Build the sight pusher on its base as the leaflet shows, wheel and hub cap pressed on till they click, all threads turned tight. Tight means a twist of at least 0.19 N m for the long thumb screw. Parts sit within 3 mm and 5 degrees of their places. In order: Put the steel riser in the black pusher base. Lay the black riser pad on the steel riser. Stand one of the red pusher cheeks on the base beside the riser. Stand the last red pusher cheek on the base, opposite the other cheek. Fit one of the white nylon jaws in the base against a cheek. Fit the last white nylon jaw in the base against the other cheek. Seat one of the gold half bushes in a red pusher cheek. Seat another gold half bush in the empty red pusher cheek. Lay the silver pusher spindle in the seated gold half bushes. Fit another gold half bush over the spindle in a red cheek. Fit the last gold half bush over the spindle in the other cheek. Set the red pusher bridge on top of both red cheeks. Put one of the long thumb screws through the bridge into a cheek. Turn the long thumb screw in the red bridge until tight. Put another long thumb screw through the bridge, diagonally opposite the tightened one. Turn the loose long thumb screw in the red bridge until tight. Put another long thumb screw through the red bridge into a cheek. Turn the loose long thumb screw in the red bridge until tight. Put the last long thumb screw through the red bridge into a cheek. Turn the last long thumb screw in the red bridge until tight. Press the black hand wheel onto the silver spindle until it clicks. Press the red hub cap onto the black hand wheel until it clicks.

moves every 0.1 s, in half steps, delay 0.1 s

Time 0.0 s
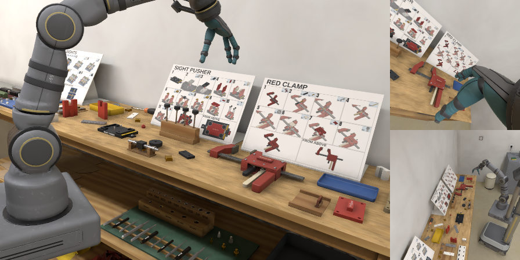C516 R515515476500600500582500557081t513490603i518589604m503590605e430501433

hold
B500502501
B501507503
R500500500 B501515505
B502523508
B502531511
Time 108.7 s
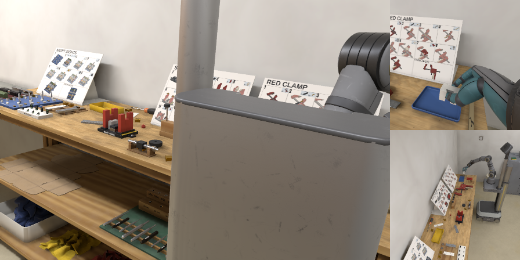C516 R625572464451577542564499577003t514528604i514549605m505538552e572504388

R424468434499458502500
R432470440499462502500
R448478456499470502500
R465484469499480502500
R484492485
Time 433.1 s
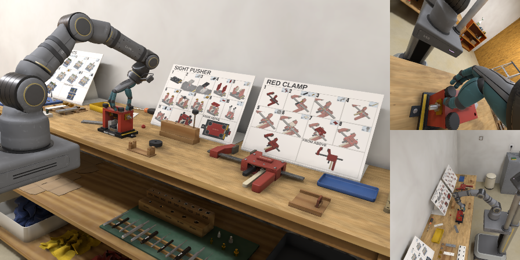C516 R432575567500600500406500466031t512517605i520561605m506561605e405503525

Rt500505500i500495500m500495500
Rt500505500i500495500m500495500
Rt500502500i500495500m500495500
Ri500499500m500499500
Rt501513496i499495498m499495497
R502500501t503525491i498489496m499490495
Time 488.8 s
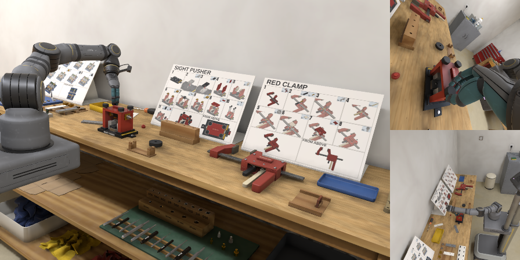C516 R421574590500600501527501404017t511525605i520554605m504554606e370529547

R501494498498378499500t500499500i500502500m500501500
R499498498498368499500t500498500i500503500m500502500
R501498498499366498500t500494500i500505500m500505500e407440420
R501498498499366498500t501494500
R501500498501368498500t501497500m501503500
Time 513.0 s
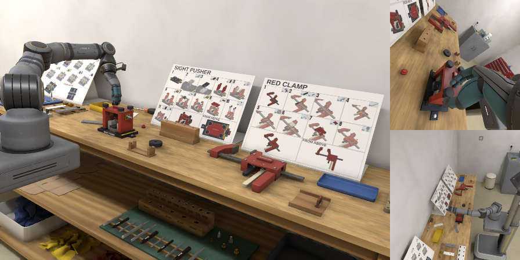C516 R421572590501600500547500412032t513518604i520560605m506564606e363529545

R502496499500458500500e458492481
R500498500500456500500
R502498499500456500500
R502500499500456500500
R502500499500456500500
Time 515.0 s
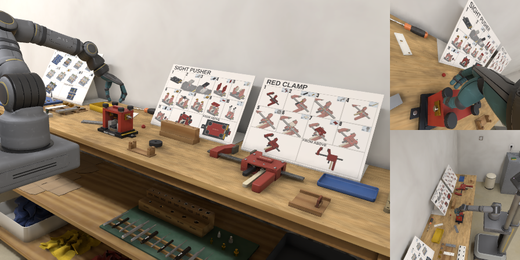C516 R421572590499600500596500527030t513518604i520560605m505561605e347506522

R502498499500472500500
R502500501500484500500
hold
R502500501500498500500
hold
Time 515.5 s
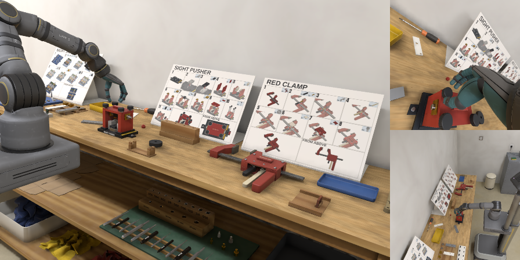C516 R421572590500600500589500546030t513518604i520560605m505561605e351500519

hold
hold
R502500499e517484491
Re539470482
Re552462478
Re554464478
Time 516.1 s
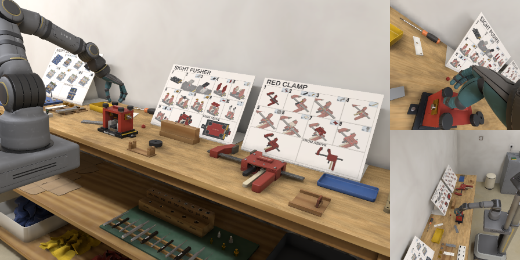C516 R421572590500600500589500546030t513518604i520560605m505561605e356496516

Re556468479
Re556472479
Re556476481
Re553478482
Re550482486
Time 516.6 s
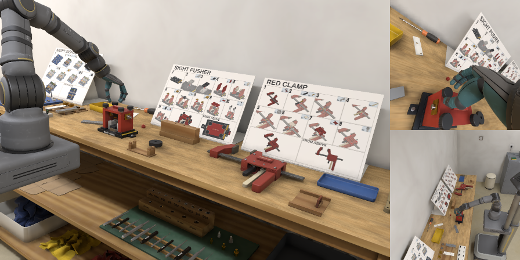C516 R421572590500600500589500546030t513518604i520560605m505561605e366491513

hold
hold
hold
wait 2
R502502501
R500504500
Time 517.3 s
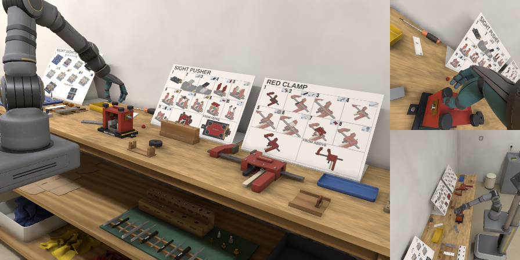C516 R421572590500600500589500546030t513518604i520560605m505561605e372488511

R500510500
R501514498
R502514499
R502510501
hold
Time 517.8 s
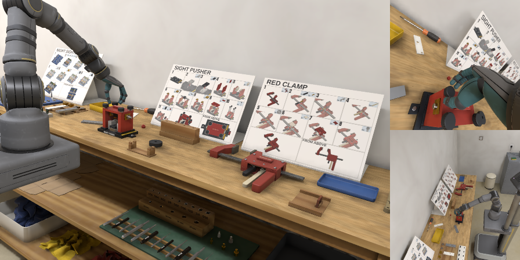C516 R421574590500600500589500546030t513518604i520560605m505561605e372489512

hold
hold
Rt500503500i500497500m500497500
Rt500505500i500495500m500495500
Ri500495500m500495500
Rt500504500i500495500m500495500
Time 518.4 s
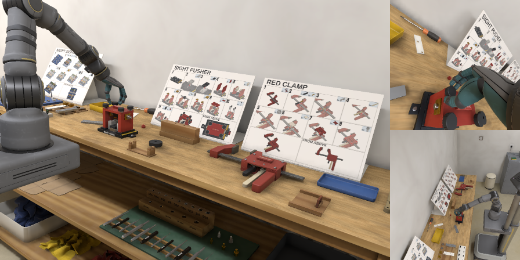C516 R421575590500600500589500546024t513521604i520557605m505558605e372489513

Rt500504500i500495500m500495500
Rt500499500i500495500m500495500
Rt500505499i499497499m500497499
R501500498t501517494i498493497m500493496
Rt503528489i498488495m499488494
Rt503528488i498487495m499487494
Rt503527489i498485495m499486494
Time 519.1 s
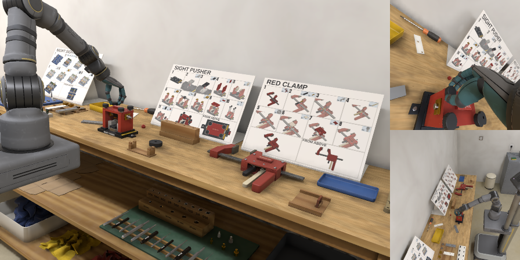C516 R421575590500600500589500546016t513525604i520553605m505554605e372489512

hold
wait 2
R502498499500510500500
R502500499500522500500
R502500499500532500500
R502500499500532500500
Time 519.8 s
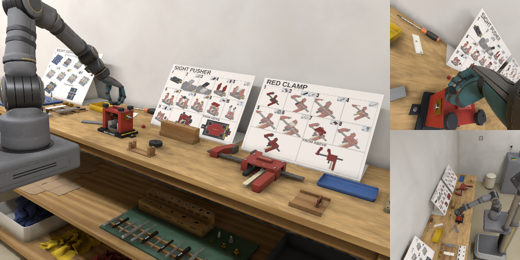C516 R420575590500600500591500541015t512525604i521552605m504554605e371490513

R502500499500524500500
Rt506527489
hold
hold
R502498499500512500500t508527488m501486493
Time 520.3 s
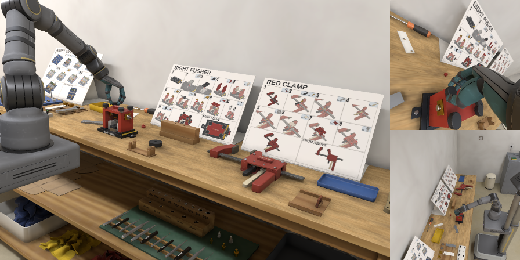C516 R420575590500600500596500527015t510525604i522551605m504553605e368492516

R502498499500524500500
R502500499500532500500
R502500499500532500500
R502498499500522500500t510527488i496487494
hold
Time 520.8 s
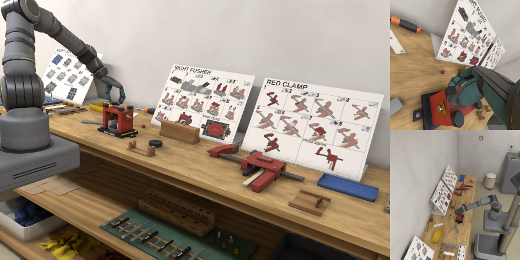C516 R420575590500600500600500509015t508525604i522551605m507555605e366494519

hold
Rt512527488m498484493
hold
R503498497499502502500
R503498497499512502500
R503498497500524500500t512527488i496487495
R503500497500532500500
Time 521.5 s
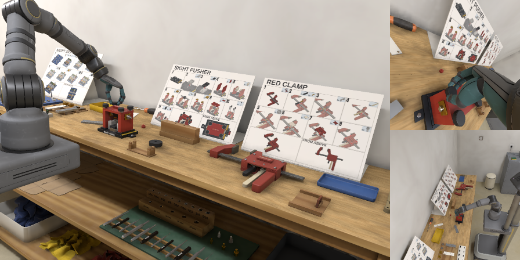C516 R420575590500600500600500501015t510526604i522551604m506555605e366495521

R503500497500534500500
R502498494500524500500t513527488m498483492
R502498494500514500500
hold
Rt494516493i498492497m500486494
